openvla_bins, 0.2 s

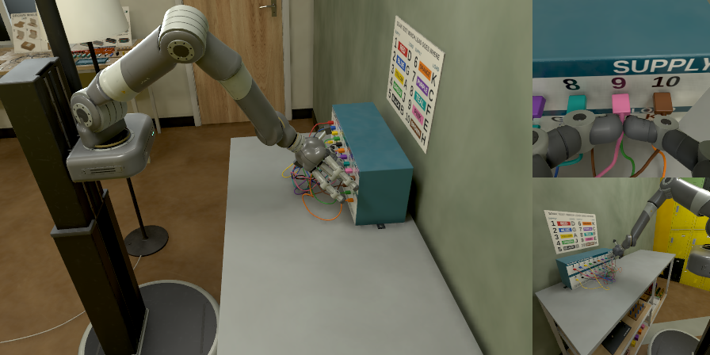R 245 -19 1335, 82 46 33, -1 61 -80, 0, tips 0 -11 157, 30 112 167, 0 12 159, -30 110 168. Base. Camera 893, -5 -83 -55

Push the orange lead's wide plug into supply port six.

126 128 129 128 128 128 0 128 128 128 128 130 126 128 128 128 128 128 128 128 128 128
